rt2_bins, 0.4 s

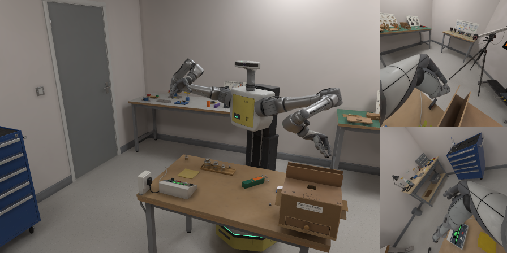R 626 -51 608, 51 73 -46, 72 -65 -23, 104, tips 9 -10 133, 25 112 135, 7 113 135, -11 113 131. L 272 742 369, 12 67 -73, 98 -18 0, 1, tips 16 -37 135, 17 -61 136, 7 -47 74, -11 -44 66. Base. Camera 1588 1406 962, -55 -77 -32, -81 58 -1

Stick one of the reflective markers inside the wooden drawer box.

0 128 128 128 128 128 128 0 128 128 128 128 128 128 128 128 128 128 128 128 175 183 149 129 128 121 255 128 128 128 128 128 128 128 128 128 128 128 128 128 128 128
